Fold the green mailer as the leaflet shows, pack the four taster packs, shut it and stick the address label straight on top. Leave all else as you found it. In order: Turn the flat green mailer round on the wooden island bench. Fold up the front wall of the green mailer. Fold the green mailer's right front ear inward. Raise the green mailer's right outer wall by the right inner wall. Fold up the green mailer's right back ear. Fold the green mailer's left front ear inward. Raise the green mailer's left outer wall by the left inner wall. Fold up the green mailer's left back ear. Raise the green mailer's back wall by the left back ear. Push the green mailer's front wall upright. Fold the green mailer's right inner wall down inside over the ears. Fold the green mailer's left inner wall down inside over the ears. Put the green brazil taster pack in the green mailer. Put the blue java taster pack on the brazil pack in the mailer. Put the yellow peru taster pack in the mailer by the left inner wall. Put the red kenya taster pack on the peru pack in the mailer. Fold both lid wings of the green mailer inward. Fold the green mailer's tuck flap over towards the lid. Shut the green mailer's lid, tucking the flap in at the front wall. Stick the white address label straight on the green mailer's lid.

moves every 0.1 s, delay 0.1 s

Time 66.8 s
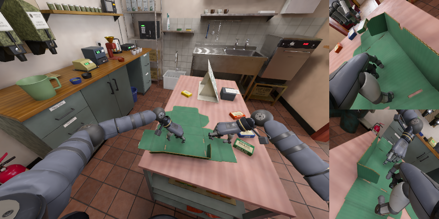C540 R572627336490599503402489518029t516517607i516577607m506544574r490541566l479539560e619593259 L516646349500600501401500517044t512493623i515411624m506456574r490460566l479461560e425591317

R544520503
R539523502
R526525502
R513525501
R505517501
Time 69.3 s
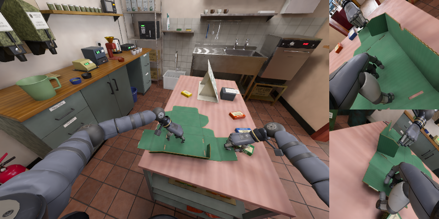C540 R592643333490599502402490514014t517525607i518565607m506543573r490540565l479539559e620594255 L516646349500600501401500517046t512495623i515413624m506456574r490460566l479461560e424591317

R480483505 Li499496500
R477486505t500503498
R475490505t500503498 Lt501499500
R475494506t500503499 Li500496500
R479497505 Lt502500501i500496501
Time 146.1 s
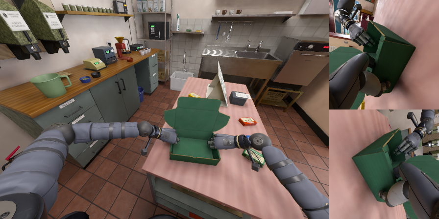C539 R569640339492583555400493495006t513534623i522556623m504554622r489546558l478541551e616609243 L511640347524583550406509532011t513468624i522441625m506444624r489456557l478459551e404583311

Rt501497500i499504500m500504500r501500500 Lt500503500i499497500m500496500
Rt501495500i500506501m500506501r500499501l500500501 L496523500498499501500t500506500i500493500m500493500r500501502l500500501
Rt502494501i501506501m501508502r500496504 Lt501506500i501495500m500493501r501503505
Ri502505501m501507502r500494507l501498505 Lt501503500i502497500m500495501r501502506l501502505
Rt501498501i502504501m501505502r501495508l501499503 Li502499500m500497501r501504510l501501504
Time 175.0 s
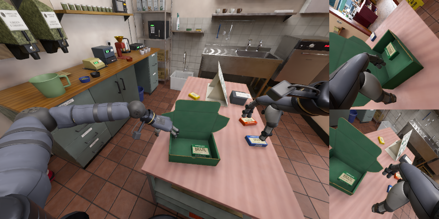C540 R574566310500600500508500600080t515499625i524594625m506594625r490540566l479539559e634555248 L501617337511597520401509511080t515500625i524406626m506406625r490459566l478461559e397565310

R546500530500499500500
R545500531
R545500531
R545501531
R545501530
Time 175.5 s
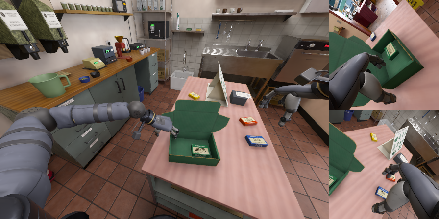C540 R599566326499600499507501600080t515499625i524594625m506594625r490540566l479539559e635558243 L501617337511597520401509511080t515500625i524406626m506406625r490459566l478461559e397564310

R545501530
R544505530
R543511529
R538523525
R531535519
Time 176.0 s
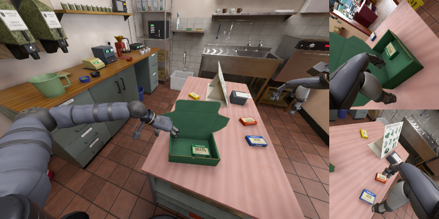C540 R623569342499600499507501600080t515499625i524594625m506594625r490540566l479539559e633559249 L501617337511597520401509511080t515500625i524406626m506406625r490459566l478461559e397564310

R521546511
R513552506
R509554502
R507554501
R506554501
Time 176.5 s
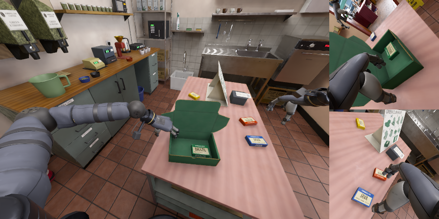C540 R634593348500600499507501600080t515499625i524594625m506594625r490540566l479539559e633567248 L501617337511597520401509511080t515500625i524406626m506406625r490459566l478461559e397564310

R507554501e499515494
R507553501e498514496
R507552501e497515498
R505545501
R505535501
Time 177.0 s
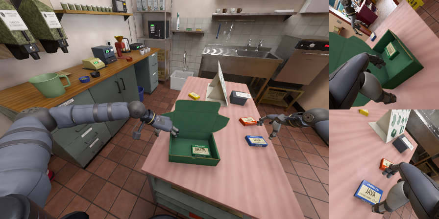C540 R638622349500600499507501600080t515499625i524594625m506594625r490540566l479539559e632576245 L501617337511597520401509511080t515500625i524406626m506406625r490459566l478461559e397564310

R503519500
hold
hold
hold
R500500500
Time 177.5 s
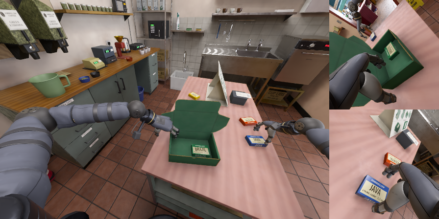C540 R640631349500600500507500600080t515499625i524594625m506594625r490540566l479539559e631579246 L501617337511597520401509511080t515500625i524406626m506406625r490459566l478461559e397564310

R500505500i500499500m500499500
R500513500t501505501i500497501m500497500r500500498l500500499
R500519500t500502500i500497500r501500500l500500501
R500523500t500501500i500499500m500499500r500500501l500500501
R500523500t500503500i500498500m500498500r500501498l500500498
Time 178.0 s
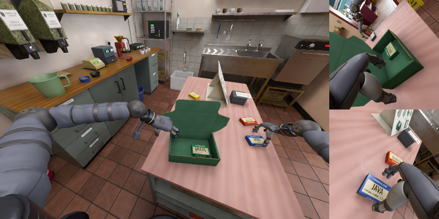C540 R640636349500600500507500600075t515502625i524592626m506592625r490540565l479539559e630581246 L501617337511597520401509511080t515500625i524406626m506406625r490459566l478461559e397564310

R500521500t500498500i499500500m500499500r499500500l501500500
R500515499t500503500i500498500m500497500r500500499l501500499
Rt500500499i500501500m500501500r500500502l500500501
R500501500t500501500i500499500m500499500r500500501
Rt500499500i500501500m500502500
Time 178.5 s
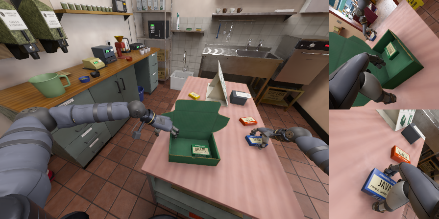C540 R640645349500600500507500600072t515503625i524590626m506590625r490540565l479539559e628585247 L501617337511597520401509511080t515500625i524406626m506406625r490459566l478461559e397564310

Rm500501500
Rt500503500i500496500m500495500
Ri500496500m500495500
Ri500496500m500495500
Rt500503500i500496500m500495500
Ri500496500m500495500
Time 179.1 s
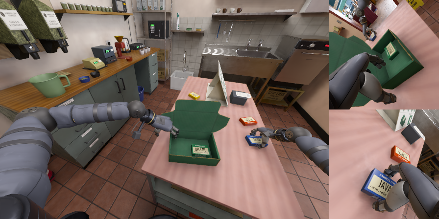C540 R640645349500600500507500600066t515505625i524587626m506586625r490540566l478539559e628585247 L501617337511597520401509511080t515500625i524406626m506406625r490459566l478461559e397564310

Rt500503500i500496500m500495500
Rt500503500i500496500m500495500
Rt500498500i500495500m500500499
Rm500501500
Rt500503500i500500499m500498500
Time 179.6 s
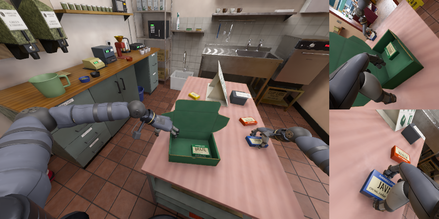C540 R640645349500600500507500600060t515506625i524581626m506581625r490540566l478539559e628585247 L501617337511597520401509511080t515500625i524406626m506406625r490459566l478461559e397564310

Rt500508500i500500499m500496500r500500497l501500498
hold
Ri500498500r500500497l501500497
Ri500497500m500496499r500500497
Rl500500498
Rr500501498l500501498
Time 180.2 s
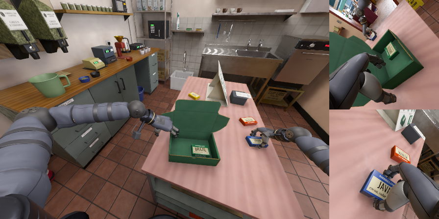C540 R640645349500600500507500600057t515508625i524581625m506580625r490540562l479539556e628585247 L501617337511597520401509511080t515500625i524406626m506406625r490459566l478461559e397564310

hold
R500492500
R500480500t501505500r500501498l500500499
R499467500
R497458499
R494452499
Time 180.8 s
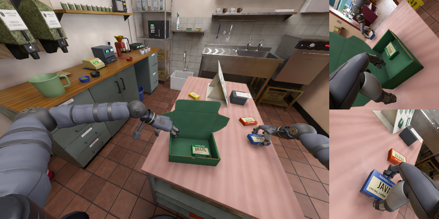C540 R639638349500600500507500600057t516508625i524580625m506580625r490541559l478540554e629582246 L501617337511597520401509511080t515500625i524406626m506406625r490459566l478461559e397564310

R492448499e507479498
R490446499
R490445498
R487447497
R484447496
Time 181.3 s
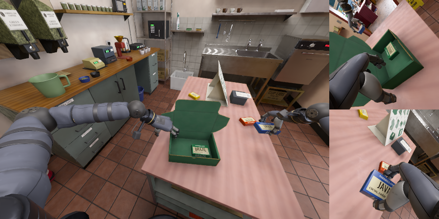C540 R635610348500600500507500600057t516508625i524580625m506580625r490542559l478540554e633572245 L501617337511597520401509511080t515500625i524406626m506406625r490459566l478461559e397564310

R477453492
R467461486
R459473481
R454486478t499505500
R451495476
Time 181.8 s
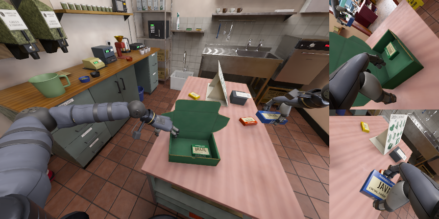C540 R620587342500600500507500600057t516508625i524580625m506580625r490542559l478540554e634566244 L501617337511597520401509511080t515500625i524406626m506406625r490459566l478461559e397564310

R450499476e502496494
R450500476
R450500476
R448501480
R447500487499501500500
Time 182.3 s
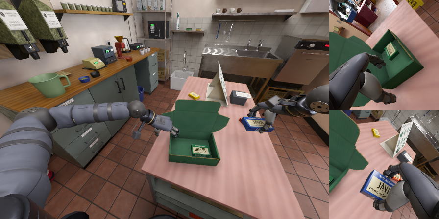C540 R594586329500600500508500600057t515508625i524580625m506580625r490542559l478540554e635565242 L501617337511597520401509511080t515500625i524406626m506406625r490459566l478461559e397564310

R447500498
R447501510
R451508518500500501500
R456519520
R464532515e478515527
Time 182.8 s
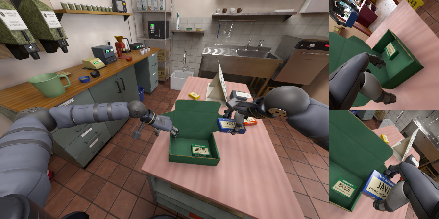C540 R566587329500600500509500600057t515508625i524580625m506580625r490542559l478540554e626568261 L501617337511597520401509511080t515500625i524406626m506406625r490459566l478461559e397564310

R473544507500500500500e487519512
R480550501
R484552498
R488551498
R492550498
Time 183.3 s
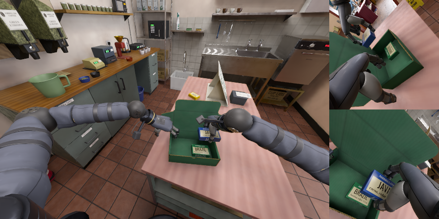C540 R551611333500600499509501600057t515508625i524580625m506580625r490542559l478540554e618580269 L501617337511597520401509511080t515500625i524406626m506406625r490459566l478461559e397564310

R496546498
R499540499e498515492
R500531499e498510494
R500523500e498509495
R500515500e499506497
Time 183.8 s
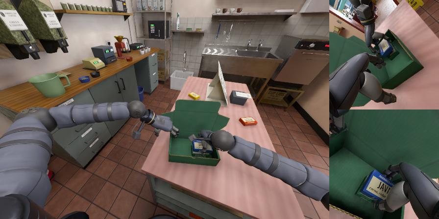C540 R549634332500600499509501600057t515508625i524580625m506580625r490542559l478540554e616590265 L501617337511597520401509511080t515500625i524406626m506406625r490459566l478461559e397564310

R500506500
hold
hold
hold
Rt500503500i500499500m500498500
Rt500501500i500499500m500499500
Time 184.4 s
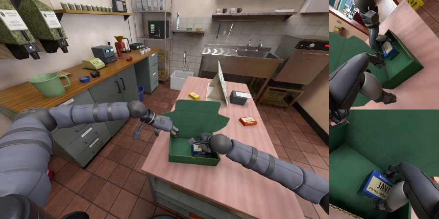C540 R549638332500600499509501600057t515508625i524580625m506580625r490542559l478540554e616592264 L501617337511597520401509511080t515500625i524406626m506406625r490459566l478461559e397564310

Rt500498500i500502500m500502500
Rt500497500i500503500m500503500
Rt500496500i500504500m500504500
Rt500495500i500508500m500508500r500500502l500500502
Rt500498500r500500503l501499503
